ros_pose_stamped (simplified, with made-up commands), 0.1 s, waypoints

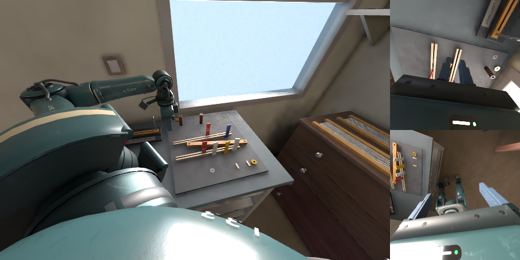R 390 -145 473, 0 0 -100, 0 -100 0, 110. L 310 474 161, -1 1 -100, 49 87 0, 20. Base. Head 47 42. Camera 86 61 548, 51 54 -67, 73 -68 0
right_pose: {position: {x: 0.3903, y: -0.1454, z: 0.4727}, orientation: {x: -1.000, y: 0.000, z: 0.000, w: 0.000}}
right_gripper: {position: 0.1100}
left_pose: {position: {x: 0.3101, y: 0.4737, z: 0.1614}, orientation: {x: -0.254, y: -0.967, z: -0.004, w: 0.005}}
left_gripper: {position: 0.0203}
base: {forward: 0.0000, left: 0.0000, turn_left: 0.000}
head: {pan: 0.821, tilt: 0.734}

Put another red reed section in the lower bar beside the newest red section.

right_pose: {position: {x: 0.3903, y: -0.1455, z: 0.4725}, orientation: {x: -1.000, y: 0.000, z: 0.000, w: 0.000}}
left_pose: {position: {x: 0.3400, y: 0.4267, z: 0.1634}, orientation: {x: -0.267, y: -0.964, z: 0.000, w: 0.003}}
base: {forward: 0.0000, left: -0.0001, turn_left: 0.000}
head: {pan: 0.809, tilt: 0.729}
